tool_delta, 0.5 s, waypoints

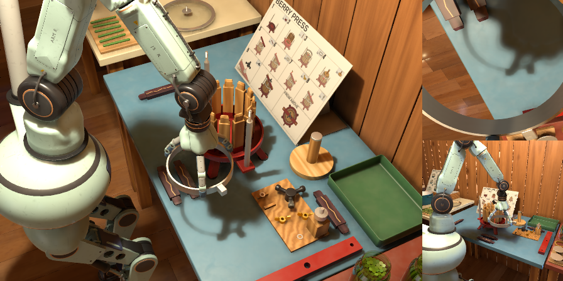R -37 966 807, 1 100 -1, 91 -1 -42, 142, tips 0 -92 140, 79 45 140, -77 45 141. Base. Camera 1136, -1 73 68, 100 1 0

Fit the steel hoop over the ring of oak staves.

R587456429501500500500t500521507i472482509m525484509 B500500500
